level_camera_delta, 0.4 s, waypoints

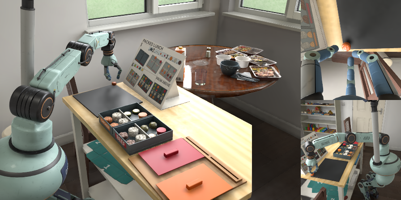R -243 692 1676, 2 100 7, -100 2 -5, 28, tips 0 -43 147, 10 6 147, -10 6 147. Base. Camera 752, 0 45 89, 100 0 0

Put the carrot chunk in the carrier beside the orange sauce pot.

R501532500500500500499t500499500i500500500m501500500 B500500500
